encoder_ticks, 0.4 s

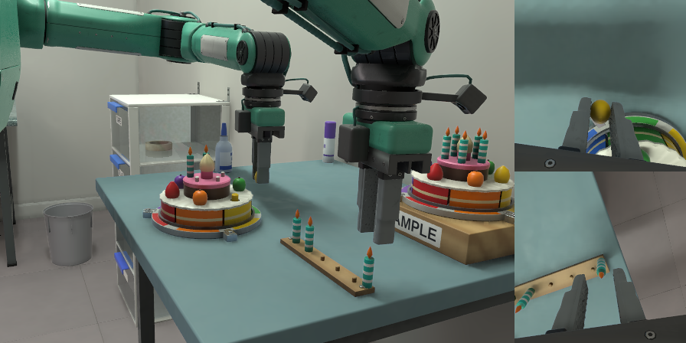R joints 111 66 -122 105 -85 76 40, 549 -418 78, 0 0 -100, -8 -100 0, 27. L joints 86 9 -93 91 85 -86 -102, 540 -70 55, 0 -1 -100, -7 -100 1, 20. Torso joints 563. Camera 248 -854 260, 33 91 -23, 94 -34 3
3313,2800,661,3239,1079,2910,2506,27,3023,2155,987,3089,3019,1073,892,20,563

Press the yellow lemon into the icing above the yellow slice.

3321,2799,655,3239,1082,2911,2505,27,3068,2054,1011,3091,3063,1040,677,0,560
